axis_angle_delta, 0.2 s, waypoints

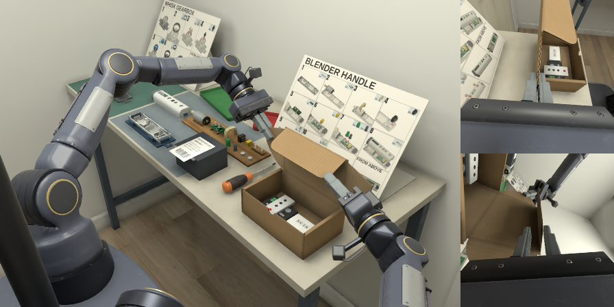R 577 -98 182, 22 97 14, -50 -1 86, 21. L 630 153 166, 1 -82 -58, -100 0 -1, 3. Base. Camera -48 -554 766, 50 66 -56, 78 -62 -3

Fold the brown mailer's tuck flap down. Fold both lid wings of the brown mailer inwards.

right position: -0.3 -2.5 -0.3; rotation: -0.16 0.99 0.00 5.8; gripper: 2.6
left position: 0.0 0.0 0.0; rotation: -0.86 0.49 0.13 0.3; gripper: 0.3
